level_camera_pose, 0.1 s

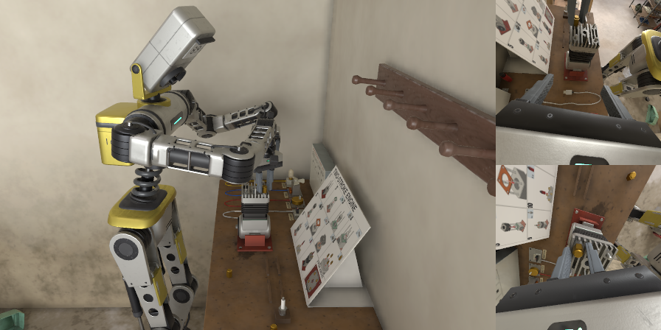R 60 609 1271, 0 100 0, -87 0 -50, 28. L 62 580 1504, -12 64 -76, -99 0 16, 90. Base. Camera 830, 0 38 92, 100 -1 0
R515652568500600500413500450028 L515645626488564424401500516090 B500500500

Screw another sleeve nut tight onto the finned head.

R515649567500600500413500451028
